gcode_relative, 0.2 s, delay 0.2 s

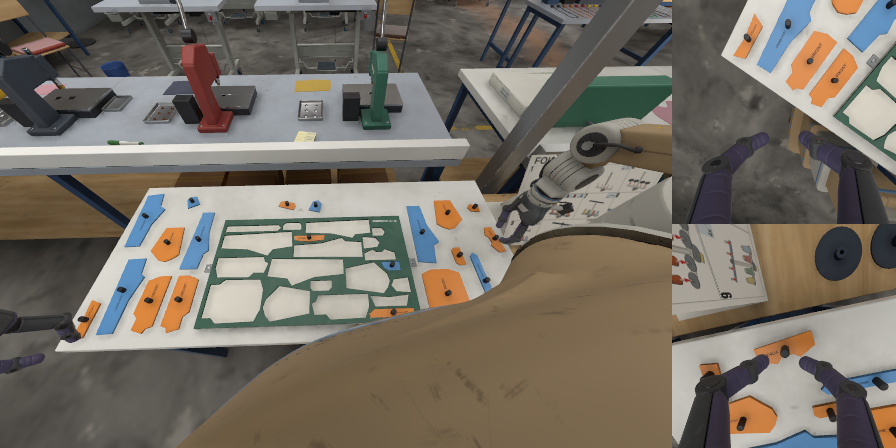R 158 -627 47, 0 0 -100, -76 65 0, 34, tips 0 -25 146, 0 25 146. L 330 363 184, 0 0 -100, 19 -98 0, 33, tips 0 25 146, 0 -25 147. Base. Head -28 56. Camera 79 -35 604, 49 -26 -83, -47 -88 0

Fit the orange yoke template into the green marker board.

T1 G91 G1 X-0.2 Y0.1 Z-11.0 A0.0 B0.0 C0.0 S24.4
T1 M100 (thumb) 0.0 1.4 0.0
T1 M100 (index) 0.0 -1.4 0.0
